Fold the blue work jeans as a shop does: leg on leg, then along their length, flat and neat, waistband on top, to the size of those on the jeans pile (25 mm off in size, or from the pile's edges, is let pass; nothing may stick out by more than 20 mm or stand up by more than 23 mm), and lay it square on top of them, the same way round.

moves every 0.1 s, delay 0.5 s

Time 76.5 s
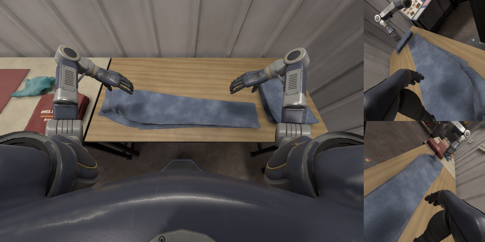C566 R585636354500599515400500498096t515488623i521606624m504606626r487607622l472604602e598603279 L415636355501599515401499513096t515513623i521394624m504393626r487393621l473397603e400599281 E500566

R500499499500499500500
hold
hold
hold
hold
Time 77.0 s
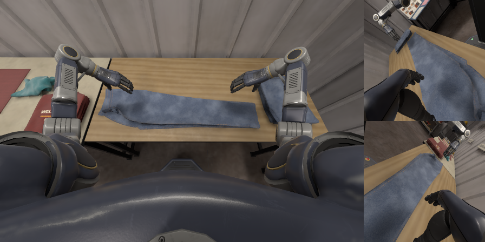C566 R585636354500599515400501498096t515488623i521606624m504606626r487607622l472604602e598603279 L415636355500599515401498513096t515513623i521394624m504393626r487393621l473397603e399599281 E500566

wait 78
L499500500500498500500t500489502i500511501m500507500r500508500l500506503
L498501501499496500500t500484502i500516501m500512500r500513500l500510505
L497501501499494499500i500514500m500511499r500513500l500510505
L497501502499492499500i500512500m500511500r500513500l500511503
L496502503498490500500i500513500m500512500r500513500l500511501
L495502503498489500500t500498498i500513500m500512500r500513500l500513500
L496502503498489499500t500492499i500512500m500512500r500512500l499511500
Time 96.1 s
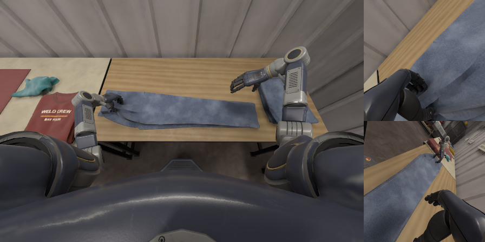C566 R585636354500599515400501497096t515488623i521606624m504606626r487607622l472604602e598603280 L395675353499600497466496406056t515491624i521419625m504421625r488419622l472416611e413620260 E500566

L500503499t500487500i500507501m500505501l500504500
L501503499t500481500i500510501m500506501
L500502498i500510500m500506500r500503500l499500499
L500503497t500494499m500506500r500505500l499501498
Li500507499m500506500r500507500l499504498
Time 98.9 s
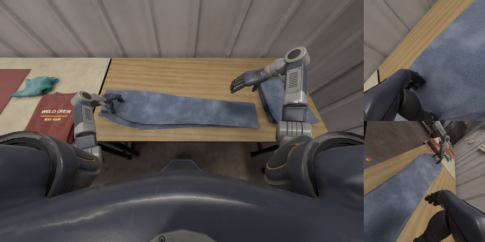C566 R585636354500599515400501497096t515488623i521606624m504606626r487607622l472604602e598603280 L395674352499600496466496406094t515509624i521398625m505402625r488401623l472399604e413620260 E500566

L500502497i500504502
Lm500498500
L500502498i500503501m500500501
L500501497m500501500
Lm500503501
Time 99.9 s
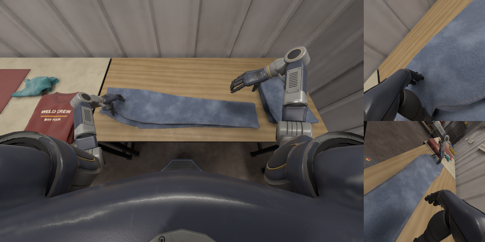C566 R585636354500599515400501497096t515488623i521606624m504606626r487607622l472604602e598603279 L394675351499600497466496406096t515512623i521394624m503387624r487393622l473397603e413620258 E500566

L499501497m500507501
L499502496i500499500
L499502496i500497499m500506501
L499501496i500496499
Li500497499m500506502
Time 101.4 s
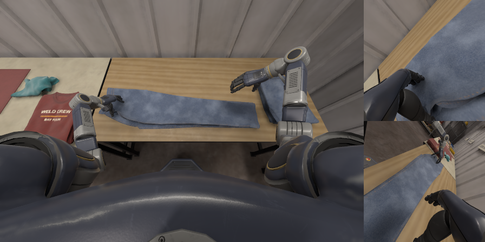C566 R585636354500599515400501497096t515488623i521606624m504606626r487607622l472604602e598603279 L394674349499600497466496406096t515512623i521395625m504394625r488393622l473397603e414621257 E500566

L500487497500500500500t500488502i500518502m500513500r500512500l500510505
L500477496502500499500t500489501i500516501m500511499r500511500l500510505
L500471493503500499500t500489500i500511500m500511500r500511500l500511503
L502472489507500497500t500491499i500511500m500512500r500512500l500511502
L503476485510500496500t500490500i500512500m500512500r500511500l500513501
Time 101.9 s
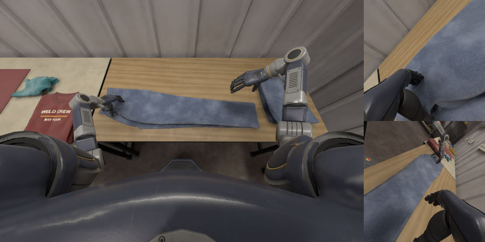C566 R585636354500599515400501497096t515488623i521606624m504606626r487607622l472604602e598603279 L394674349499600496465496406096t515511623i521395624m504397626r488395622l473398604e414621257 E500566

L504481482511499496500t500489500i500512500m500512500r500512500l500511500
L504485482512499495500t500489500i500505500m500510500r500511500l500504500
L504488483512499495500t500490500i500504500m500505500r500505500l500503500
L503489483512498496500t500499500i500503500m500501500r500504500
L503491483512498496500t501490498i500509499m500504499
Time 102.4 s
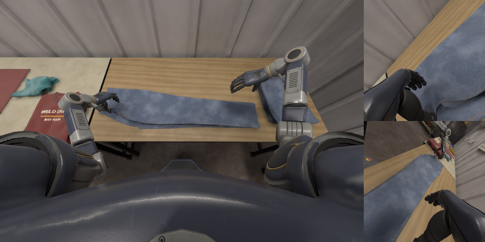C566 R585636354500599515400501497096t515488623i521606624m504606626r487607622l472604602e598603279 L395660344503600507466507406060t515493624i521420626m504417625r488415622l473418609e418623251 E500566

L504494483512499496500t500498500i500501500m500501500
L504497483511499496500t500489498i500504499m500504499
L503499483511498496500t499502500i500496500m500499500
L503501483512498496500
L503502483512498497500t500505501
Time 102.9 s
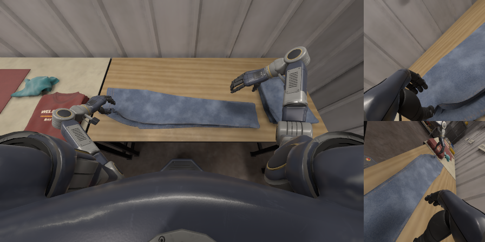C566 R585636354500599515400501497096t515488623i521606624m504606626r487607622l472604602e598603279 L397653336510595531470532410038t515481624i521430625m504427625r488426622l473425609e433628244 E500566

L503503483512498497500
L503504483512498496500
L503505483512497496500
L503507484511497497500
L503508485510498497500
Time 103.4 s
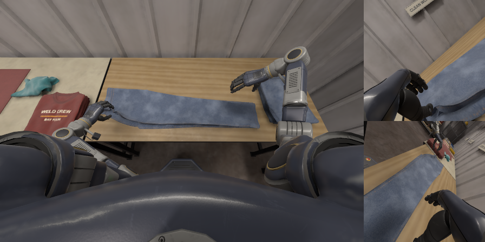C566 R585636354500599515400501497096t515488623i521606624m504606626r487607622l472604602e598603279 L399652328514584552476554419036t515478624i521428625m504428625r488427622l473425609e447630242 E500566

L503509487509498497500
L502507489507498498500
L501505492505499499500
L500503496503499499500
hold
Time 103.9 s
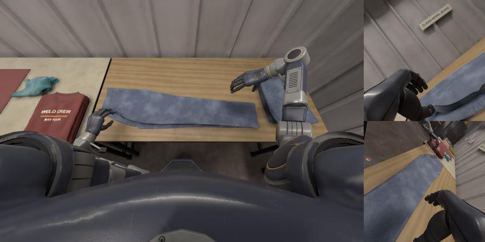C566 R585636354500599515400501497096t515488623i521606624m504606626r487607622l472604602e598603280 L401655319516568571485573434037t515479624i521428625m504427625r488427622l473425609e456629243 E500566

hold
hold
hold
hold
L499501499500501500500
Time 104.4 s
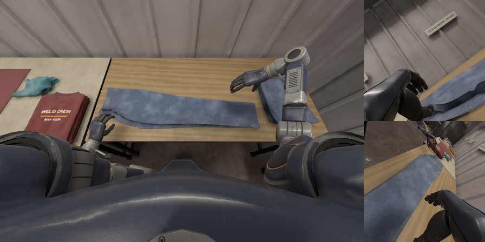C566 R585636354500599515400501497096t515488623i521606624m504606626r487607622l472604602e598603280 L402657317516563576488578439037t515479624i521428625m504427625r488427622l473425609e458629244 E500566

hold
hold
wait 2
L501500499
L502500499 B500502500
L502499499 B500503500
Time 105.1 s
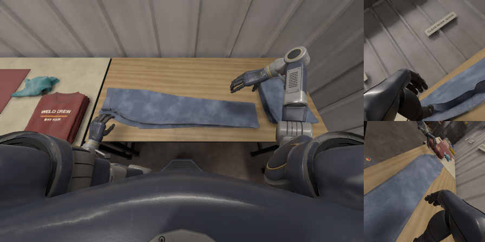C566 R585636354500599515400501497096t515488623i521606624m504606626r487607622l472604602e598603280 L402657317516563576487578439037t515479624i521428625m504427625r488427622l473425609e457629244 E500566

L502500499 B500503500
L502500499 B500503500
L504500499 B500505500
L506500498 B500506500
L505500498 B500506500
L505499499 B501506500
L507499499 B501507500
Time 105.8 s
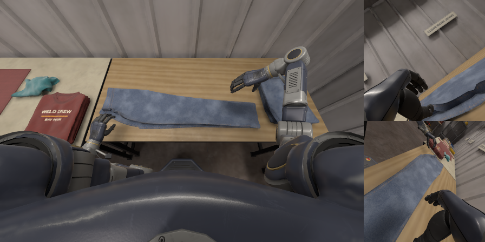C566 R585636354500599515400501497096t515488623i521606624m504606626r487607622l472604602e598603280 L403657317516563576487578438037t515479624i521428625m504427625r488427622l473425609e459629244 E500566

L509500499 B500508500
L509500499 B500509500
L508500499 B500510500
L509500499 B500510500
L510500499 B500510500
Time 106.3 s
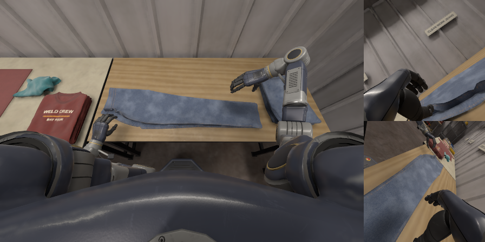C566 R585636354500599515400501497096t515488623i521606624m504606626r487607622l472604602e598603280 L407657317516563576487578438037t515479624i521428625m504427625r488427622l473425609e462628245 E500566

L511500499 B501511500
L512500498 B501512500
L512500499 B500512500
L512500499 B500513500
L513500498 B501514500
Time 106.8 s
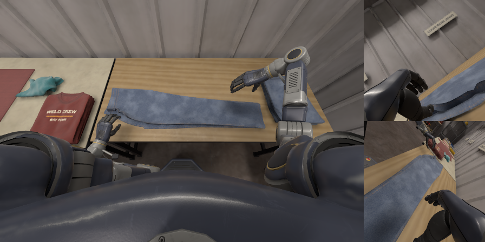C566 R585636354500599515400501497096t515488623i521606624m504606626r487607622l472604602e597603280 L412657317516563576487578438037t515479624i521428625m504427625r488427622l473425609e467627245 E500566

L513499498 B501514500
L513500499 B500514500
L514500499 B500514500
L514499498e514494504 B501515500
L515500498 B501515500
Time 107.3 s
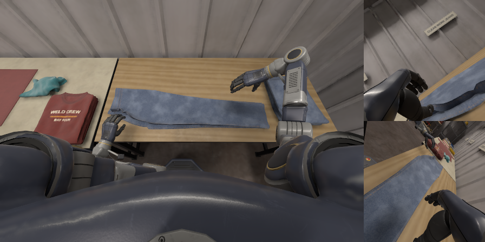C566 R585636354500599515400501497096t515488623i521606624m504606626r487607622l472604602e597603280 L419657316516563576487578438037t515479624i521428625m504427625r488427622l473425609e473625246 E500566

L514501499 B500516500
L515500499 B500516500
L515499498 B501516500
L515500498 B501516500
L516500499 B501517500
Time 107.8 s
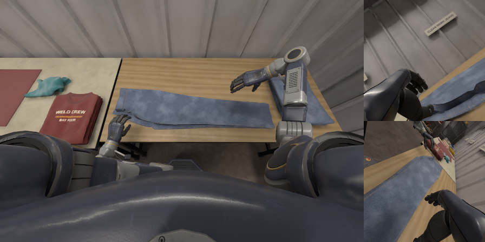C566 R585636354500599515400501497096t515488623i521606624m504606626r487607622l472604602e597603280 L427657316516563576487578439037t515479624i521428625m504427625r488427622l473425609e481622247 E500566

L516500499 B500517500
L516500499 B500517500
L516500498e513490503 B501517501
L516500498 B501517500
L516500499 B501517500
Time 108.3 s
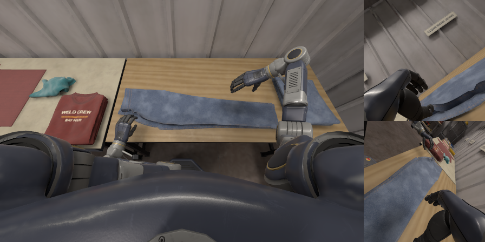C566 R585636354500599515400501497096t515488623i521606624m504606626r487607622l472604602e597603280 L436657316516563576487578439037t515479624i521428625m504427625r488427622l473425609e488617246 E500566

L516500499 B501517500
L516499498 B500517500
L516499498 B500517500
L516500498 B501517500
L516500499 B501516500
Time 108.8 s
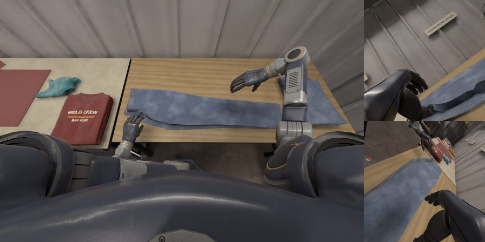C566 R585636354500599515400501497096t515488623i521606624m504606626r487607622l472604602e597603280 L445657315516563576487578438037t515479624i521428625m504427625r488427622l473425609e495612247 E500566

L516500499 B500516500
L515500498e509490502 B500516500
L515500498 B501516500
L514500499 B501516500
L514500499 B501515500
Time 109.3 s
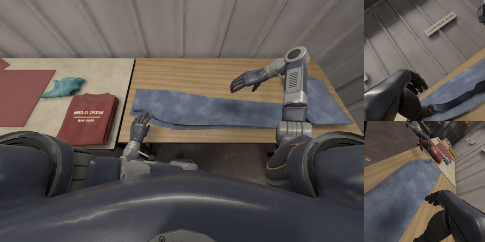C566 R585636354500599515400501497096t515488623i521606624m504606626r487607622l472604602e597603280 L455657315516563576487578439037t515479624i521428625m504427625r488427622l473425609e501606246 E500566

L514499498 B500515500
L514499498 B500515500
L513500498 B501514500
L513500499 B501513500
L513500500 B500513500
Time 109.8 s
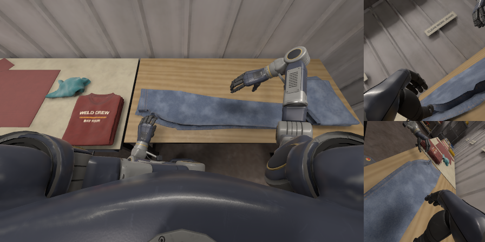C566 R585636354500599515400501497096t515488623i521606624m504606626r487607622l472604602e597603280 L464657315516563576487578438037t515479624i521428625m504427625r488427622l473425609e506601245 E500566

L512499499e506491502 B500513500
L511499498 B501512501
L511500498 B501512501
L510500499 B500511500
L509500499 B500510499
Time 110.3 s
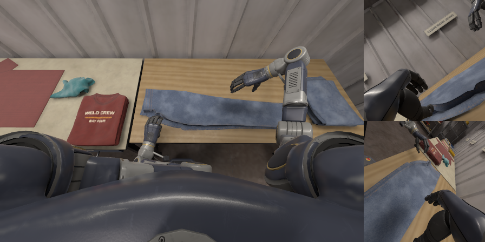C566 R585636354500599515400501497096t515488623i521606624m504606626r487607622l472604602e597603280 L472657314516563576487578438037t515479624i521428625m504427625r488427622l473425609e509596244 E500566

L510499498 B500510500
L509499498 B500510500
L507500499 B500509500
L507500499 B501508500
L506500499 B501507500
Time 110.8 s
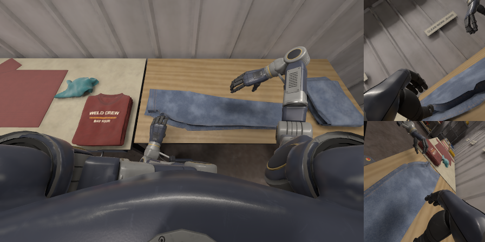C566 R585636354500599515400501497096t515488623i521606624m504606626r487607622l472604602e597603279 L478657314516563576487578438037t515479624i521428625m504427625r488427622l473425609e512592244 E500566

L505500499 B500506500
L505499499 B500506500
L505499498 B500505500
L503500499 B500504500
L502500499 B500504500
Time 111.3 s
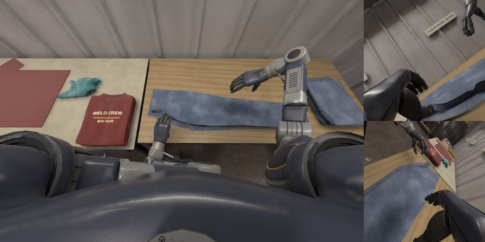C566 R585636354500599515400501497096t515488623i521606624m504606626r487607622l472604602e597603280 L484657314516563576487578439037t515479624i521428625m504427625r488427622l473425609e514589243 E500566

L502499499
L501500499 B500502500
L501500499
hold
hold
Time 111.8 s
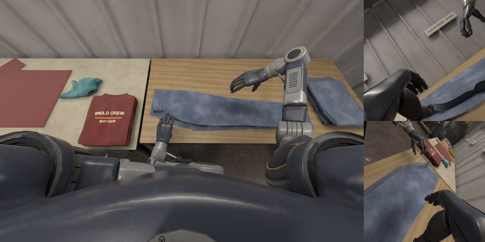C566 R585636354500599515400501497096t515488623i521606624m504606626r487607622l472604602e597603280 L486657314516563576487578439037t515479624i521428625m504427625r488427622l473425609e514588243 E500566

R494499500500501500500t500506502i500497501m500498500r500497500l500498501 Lt500497500i500501500m500502500r500503500l500502500e500500496
R487500500499501500500t500516502i500489502m500489500r500489500l500492504 L498499500499500500500t500496500m500500501l500503500e500500492
R480501501499502500500i500489501m500489500r500489500l500492504 L497498501t501488498i500505499m500502500e500500491
R476501502499503500500t499510500i500488500m500489500r500489500 L498498501498501500500t500497500i500501500m500501500e500499492
R472501502498504500500t499507499i500490499m500489499r500489500l501494503 L498498501498501501500t500492498i500504499m500503499e500498495
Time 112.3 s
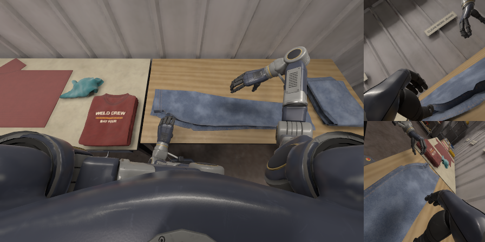C566 R585636354500599515400501497096t515488623i521606624m504606626r487607622l472604602e597603280 L487657314516563576487578439037t515479624i521428625m504427625r488427622l473425609e515588243 E500566

R469502503498504500500t500509500i500489500m500488500r500489500l501487503 L498497501498501501500t499505501i500499501m500501500
R468503503498504500500t500511500i500488500m500488500r500489500l500482502 L497498501497501501500e501498496
R468502503498504501500t500510500i500488500m500488500r500488500 L497498502e500499493
R468502503498504501500t500509500i500488500m500488500r500488500l500490500 L498498502498500500500e499500492
R469503503498504500500t500509500i500488500m500488500r500488500l500488500 L498497501497501500500e499500492
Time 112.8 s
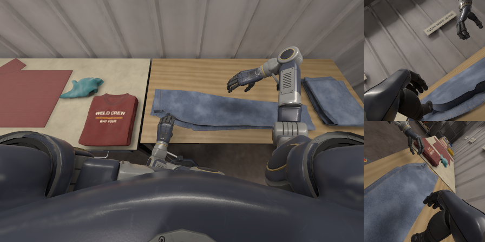C566 R574637356501599512400500502069t515505625i521589625m504591625r487591622l472595607e594606280 L487657315517565574486576436026t516471623i521431625m504430625r488430622l473428609e514587239 E500566

R469503502498503500500t500510500i500488500m499488500r500487500l500489500 L497497501497501501500e500499495
R468502503498503501500t500511500i500494500m499495500r500494500l500495500 L497498502498500501500
R468503503498504501500t500505500i500496500m500495500r500495499l500497500 L498498502498501500500
R469503503499504500500t500501499m500499500l500499500 L498498502497501500500
R469503503499504500500t500505498i500496499m500497499r500498500 L497498502497501501500e500500497
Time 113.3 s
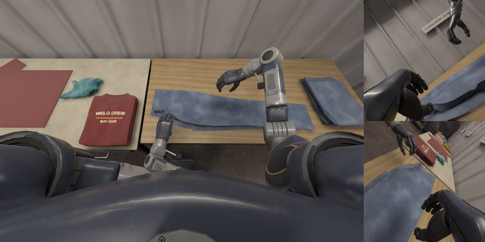C566 R558639358501600508400500509038t515519625i521572626m505573625r487574622l472574609e588609282 L486656316517569571484573433031t515476624i521430626m504430625r488430622l473428609e514587235 E500566

R469504503498504500500t500502500i501500500m500499500 L497498502498501501500e499501493
R469504503498504500500i500501500 L497498502497501501500e497502491
R469504503499504501500 L497498503497500501500e497502491
R469505503499504501500 L497498503497501501500e497503492
R469506503499504500500 L497498503497501501500e497504493
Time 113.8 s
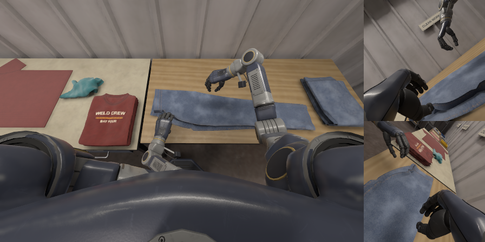C566 R541641360501600504401500516019t515529624i521562626m504563625r487563621l472565609e582610286 L485655317517573567482569430031t515476624i521430626m504430625r488430622l473428609e515586234 E500566

R469507504500504500500 L497498504496501501500e496504493
R470508504500503500500 L497499504496501501500e496505494
R471509504500503500500 L497498504496501501500e495506495
R471510505500504500500 L496498505495501501500e496506495
R471510505501504500500 L497498505495501501500e495507497
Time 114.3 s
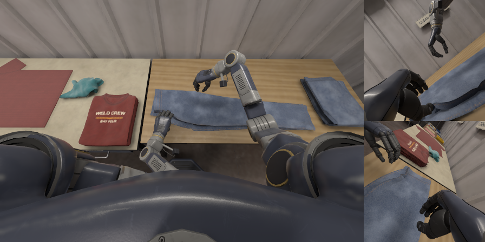C566 R524644362500600500403500524016t515531625i521562625m504562625r487563622l472565609e575610290 L484655319517577562479564426031t515476624i521430626m504430625r488430622l473428609e513588229 E500566

R472512505501503500500 L497499505496501501500e494508498
R473514505501503500500 L496499506495501502500e495508500
R474516505501504500500 L496499507495502502500e495509502
R476518504500503501500 L496500508494502502500e495509505
R479520503500502501500 L496502509493501502500e496509508
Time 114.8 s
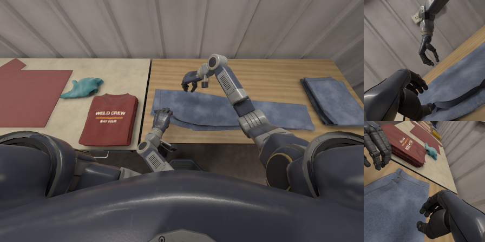C566 R506650365501600500405501531016t515531625i521562625m504562625r487563622l472565609e567609293 L482654322516583554476556421031t515476624i521430626m504430625r488430622l473428609e511591226 E500566

R485521501 L495505511492501502500
R490521499 L495507512492502503500
R493519499 L496509513492502503500
R496516499 L497511512493502502500e495511517
R498512499 L497509509495501502500e492512510
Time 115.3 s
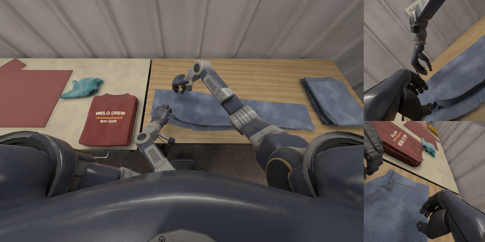C566 R494659368500600499407500536016t515531625i521562625m504562625r487563622l472565609e559608297 L481655326515588544472547416031t515476624i521430626m504430625r488430622l473428609e508596228 E500566

R498508498 L497507506496500502500e493510505
R499503498 L498503502498500501500
hold
L500500499
hold
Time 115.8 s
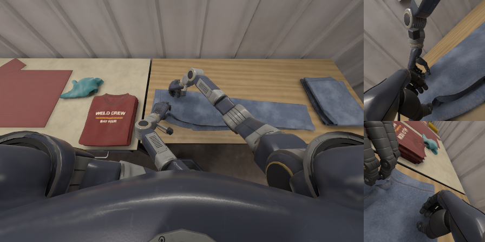C566 R490670369500600500407500536016t515531625i521562625m504562625r487563622l472565609e554608296 L478660332512595530467532411031t515476624i521430626m504430625r488430622l473428609e506601237 E500566

R500500499
R500501499 L500499499
R500502499
R500502499
R500502499
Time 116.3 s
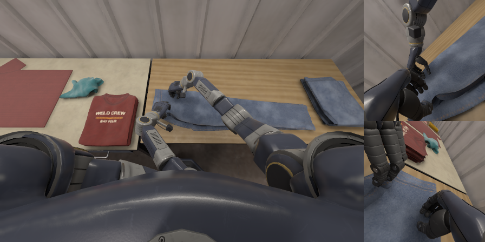C566 R489671369500600500407500536016t515531625i521562625m504562625r487563622l472565609e554608297 L478661334510596528467530410031t515476624i521430626m504430625r488430622l473428609e505603237 E500566

R500503499
R500503499
R500502499
R500502499
R500502499
